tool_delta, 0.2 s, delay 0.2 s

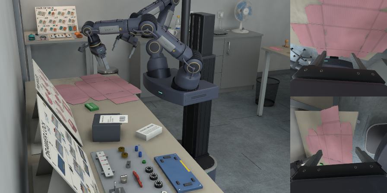R -139 486 2032, -41 88 -24, 76 47 45, 110. L -228 512 1838, 30 94 17, -51 0 86, 80. Base. Camera 659, 0 35 93, 100 -1 0

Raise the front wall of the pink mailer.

R500506510 L504500511 B500500500
